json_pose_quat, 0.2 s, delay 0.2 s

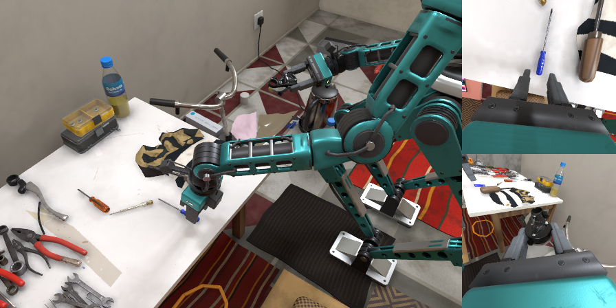R 432 -4 100, 62 75 -24, 77 -52 38, 48. L 382 537 49, 22 2 -98, 9 -100 0, 36. Camera 15 894 771, 41 -56 -72, -81 -58 -1
{"right": {"position": [0.432, -0.004, 0.100], "rotation": [0.147, -0.630, -0.470, -0.600], "gripper": 0.048}, "left": {"position": [0.382, 0.537, 0.049], "rotation": [0.005, -0.993, -0.045, -0.111], "gripper": 0.036}}

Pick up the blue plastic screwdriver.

{"right": {"rotation": [0.148, -0.630, -0.470, -0.600], "gripper": 0.038}, "left": {"position": [0.389, 0.536, 0.051], "rotation": [0.005, -0.993, -0.046, -0.111]}}
